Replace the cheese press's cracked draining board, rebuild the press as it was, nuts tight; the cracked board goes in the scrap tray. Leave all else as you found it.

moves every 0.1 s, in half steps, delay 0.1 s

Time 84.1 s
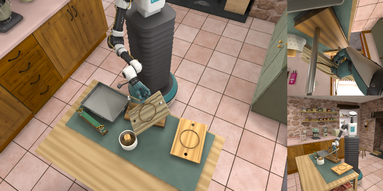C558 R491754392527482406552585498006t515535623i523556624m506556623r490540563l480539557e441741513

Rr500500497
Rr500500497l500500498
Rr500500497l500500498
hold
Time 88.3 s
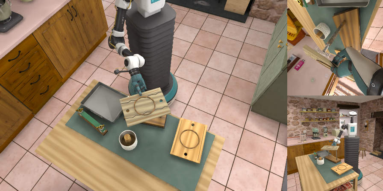C558 R486731392531472409508596473007t515534624i521556624m506556623r490543556l478542551e442741513

R501458502
R503472503
Rt503533484i499485494
hold
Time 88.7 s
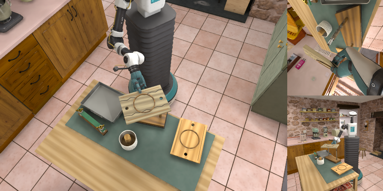C558 R486726392531472409508596473007t515534624i522556624m506556623r490543556l478542551e441740511

R501496502
hold
R498488505497500499500t502531485i498487494m499488494
R491474510495502498500
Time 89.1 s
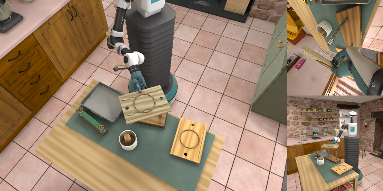C558 R486726392531472409508596473007t514534624i523555624m506556624r490543556l478542551e440740511

R482454518492506497500t502530487i498488495m500488495
R469438524493510499500t503530486
R458424528491516504500t503531485i498487494m500488494
R448418532490524506500t503530486i498488495
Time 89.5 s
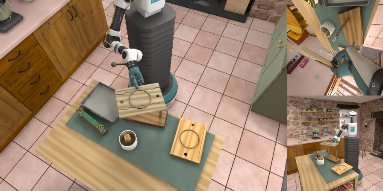C558 R480715396526469409507595469007t514534624i523555624m507557624r490543556l478542551e432736510

R443416534489530509500t503529487m498488494
R437420537487536510500
R435428536487538510500
R434440538487540505500t503530486m499487494
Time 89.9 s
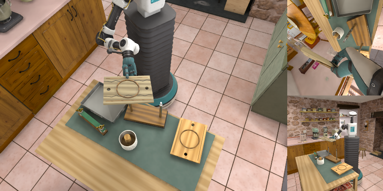C558 R465699404505463407491592463007t514534624i523556624m507557624r490543556l478542551e422729509

R432454541488542503500
R432470541491542499500
R437492537495540498500
R444512532498536494500
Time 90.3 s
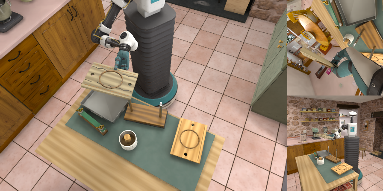C558 R453695410483459410483591462007t514534624i523555624m508557624r490543556l478542551e417724508

R449538528503532492500
R453560523509528490500
R458580519514522488500t504529487i498489495m497487494
R466590516516518487500
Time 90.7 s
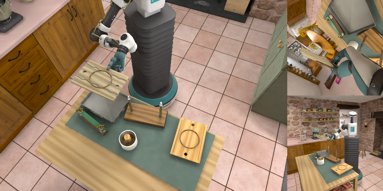C558 R441709416463468413483595473007t514534624i523556624m507557624r490543556l478542551e415725513

R473594513518514486500
R478598515518512486500t504530486i498487495
R483596516518508486500t505532484i498486494m500486493
R484596519520506485500t505533484i498485494
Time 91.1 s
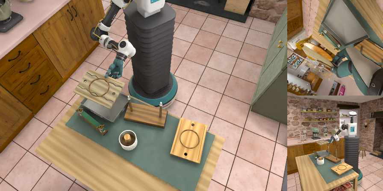C558 R436727418454482413490598484007t515534624i523556624m506557624r490543556l478542551e415727519

R487596521520506485500m499485493
R488596524520506485500i497487494
R490586523518504486500t504531485i497489495
R493574525514504488500t504529487m497486493
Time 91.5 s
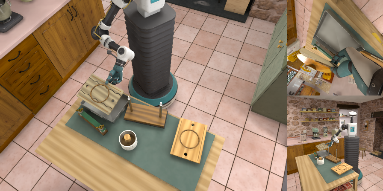C558 R433747422450499413500600499007t515534624i524555624m508557624r490543556l478542551e415729524

R496560521511504489500i497490496
R497550519510504492500t504528487
R499534513508502494500t504529487i498489495
R500516506t504530486i498487495
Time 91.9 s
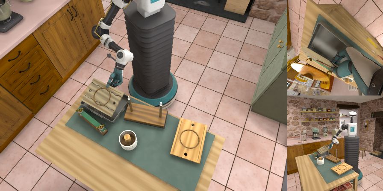C558 R432759426448510415507599507007t515534624i523556624m507557624r490543556l478542551e415730527

Rt505532485m498485493
R503496501498500501500
R503494501
Rt504531486i498486494m500487494
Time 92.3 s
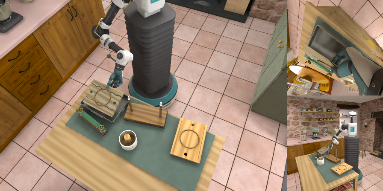C558 R432759426448510415508599507007t515534624i523557625m505556624r490543556l478542551e415730528

hold
Rt504530486
hold
R504496498t503528487i498488495m500488494
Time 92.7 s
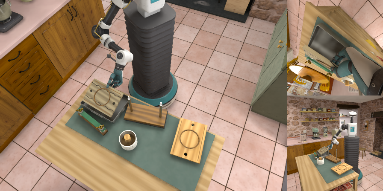C558 R432759426448510415508599507007t515534624i523556625m506557624r490543556l478542551e415730528

hold
hold
Rt503527488i498489496
hold
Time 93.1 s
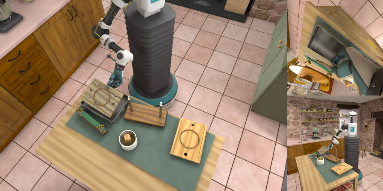C558 R432759426448510415508599507007t515534624i524556624m507557624r490543556l478542551e415730528

R502498499t503526489i497490496
R500510496501498497500t503525489i497490496
R499526492502496495500m498488494
R498534490503496492500
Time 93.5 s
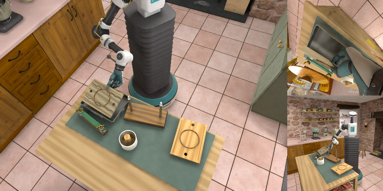C558 R432763425450513414510599509007t515534624i523556625m507557624r490543556l478542551e415730527

R498534490504496494500
R499528492505498496500t503527488i498488495m499488494
R500520494t503528487m499487494
R501508497
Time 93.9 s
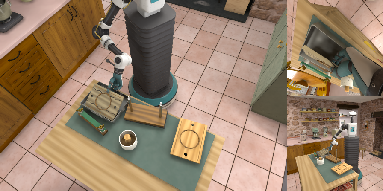C558 R431768423451517414513598512007t515534624i524556625m507557624r490543556l478542551e416731527

hold
hold
R500494500511500495500t503522491i498491496m499490495
R500492500520500492500t501508498i499497499m500496499
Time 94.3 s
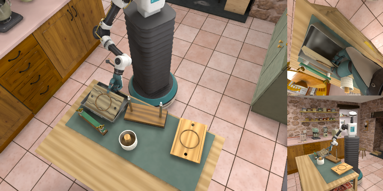C558 R431769423451519415514598514007t515534624i524556624m507557624r490543556l478542551e416731526

R501490497526502489500t500499500i500501500m500501500
R502492499526502489500t500497500i500503500m500503500
R502490499526502489500t500495500i500505500m500505500
R502490499526502489500t500484500i501517500m500517500r500500503l500499504
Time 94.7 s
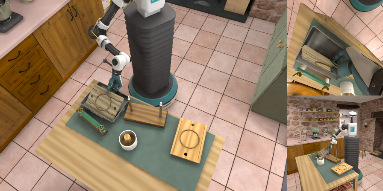C558 R431769423453537420521593531015t515531624i524561625m507561625r490543556l478542551e411723518

R499490498526502489500t500474500i502531499m499529499r500499504l500499503
R499490498526502489500t500467500i501544496m499539497r500498507l501498505
R498494496524502490500t500472500i498542493m498545493r500499504l500500503
R501498497521500489500t500481498i496521496m498536491r500501503l500501503
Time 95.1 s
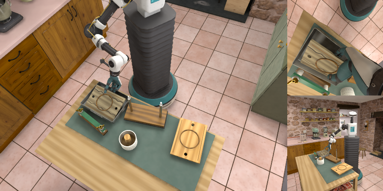C558 R430768422455553428528585546093t515497625i525609622m506602624r490541562l478540556e408716511

R501504497519500488500i498500501m498527492r500500502l500500502
R501504497519500488500t500496499i500489505
R498502496517500489500i501488505m499509497
R498502496517500489500i501487505m499504498r500500502l501500501
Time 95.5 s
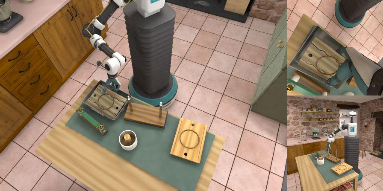C558 R430769422460566436535575556096t515488623i523613621m505621621r490541564l478540558e407712506

R498500496517500489500i501487505m500501500r500500502
R498500496520500490500i501488505m501498501r500499501l500500501
R498502494518500491500i500488504m501496502l500499501
R497506493514500492500m501494502
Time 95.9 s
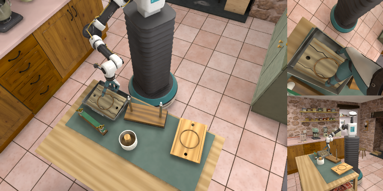C558 R430770422465576446540565565096t515488623i524605625m505616623r490540566l478540559e410712502

R496506491512500493500i500492502m501495501
R494506492512500493500i500495502m501496501
R497508493514500492500i500498500m501498500
R497508493512500493500i499500500
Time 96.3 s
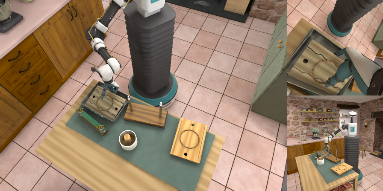C558 R429773420470583453544556570096t515488623i524600626m506609625r490540566l479539559e414715499

R498506494514500492500i500501500m500498501
R498504496512500493500i500501500
R498506496510500494500
R498510496510500494500i500502499
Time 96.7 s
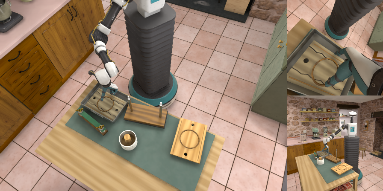C558 R428775419474588460547547575096t515488623i524602625m507607625r490540566l479539559e420717495

R498510496508500494500i500503499
R499508498508500494500
R497510499508500494500i500504499
R498510496508500494500i500503499
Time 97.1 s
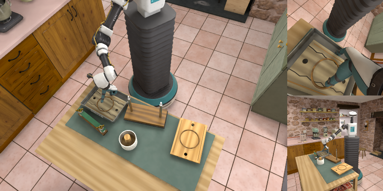C558 R428777419478592466549540578096t515488623i524606624m507607625r490540566l479539559e425718492

R498508496507500495500
R499502498507500497500i499500500m500499500
R501500502i500499500
hold
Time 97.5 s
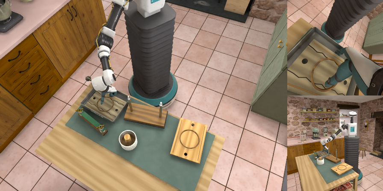C558 R428779418481594471550534580096t515488623i524606624m506607625r490540566l479539559e429719489

hold
hold
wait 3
R500498504
hold
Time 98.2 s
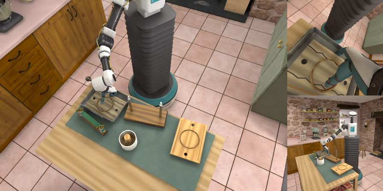C558 R427779418481594471550535580096t515488623i524606624m506606625r490540566l479539559e429719489

hold
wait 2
R503482503498500501500
R504466505496500502500
R503450507493500503500
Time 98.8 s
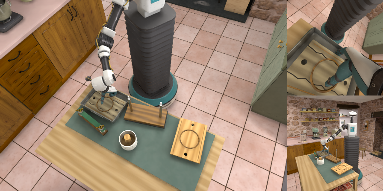C558 R427777418481594471550535579096t515488623i524606624m506606625r490540566l479539559e426718490

R504446509493500505500
R506448510493500505500
R506458508494500502500
R504474505
